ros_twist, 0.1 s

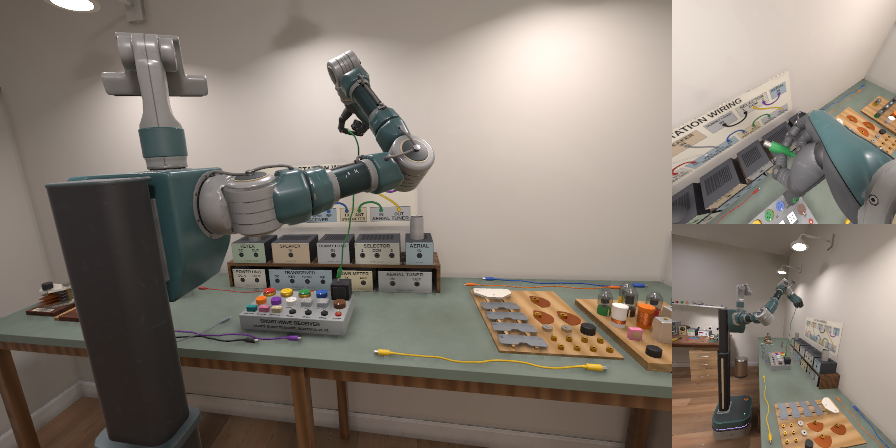R 556 -267 586, 41 50 -76, 61 -77 -18, 2, tips 19 34 107, 18 57 108, 7 45 63, -10 43 56, -22 42 50. Base. Camera -473 -438 529, 95 21 -21, 21 -98 -6

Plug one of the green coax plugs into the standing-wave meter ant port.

twist: {linear: {x: -0.006, y: -0.005, z: 0.001}, angular: {x: 0.00, y: 0.00, z: 0.00}}
gripper: {position: 0.000}
thumb: {thumb_x: 0.000, thumb_y: 0.000, thumb_z: 0.000}
index: {index_x: 0.000, index_y: 0.000, index_z: 0.000}
middle: {middle_x: 0.000, middle_y: 0.000, middle_z: 0.000}
ring: {ring_x: 0.000, ring_y: 0.000, ring_z: 0.000}
little: {little_x: 0.000, little_y: 0.000, little_z: 0.000}
cmd_vel: {linear: {x: 0.005, y: -0.144}, angular: {z: 0.00}}
